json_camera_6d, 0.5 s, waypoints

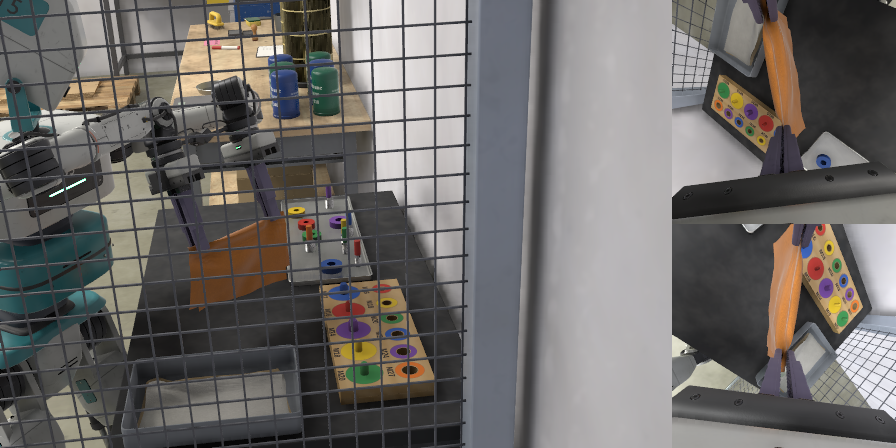R -261 41 1668, 32 94 11, 64 -12 -76, 10. L -130 -19 1789, 32 94 12, -65 12 75, 2. Base. Camera 1756, -5 -92 -40
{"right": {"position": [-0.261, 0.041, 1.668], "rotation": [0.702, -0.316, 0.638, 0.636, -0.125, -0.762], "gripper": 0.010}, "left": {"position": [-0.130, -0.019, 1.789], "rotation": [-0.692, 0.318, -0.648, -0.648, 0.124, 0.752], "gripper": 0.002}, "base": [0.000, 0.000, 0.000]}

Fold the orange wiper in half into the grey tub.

{"right": {"position": [-0.236, 0.026, 1.674], "rotation": [0.828, -0.263, 0.496, 0.467, -0.166, -0.868], "gripper": 0.005}, "left": {"position": [-0.082, -0.023, 1.768], "rotation": [-0.819, 0.266, -0.508, -0.481, 0.165, 0.861], "gripper": 0.001}, "base": [0.000, 0.000, 0.000]}
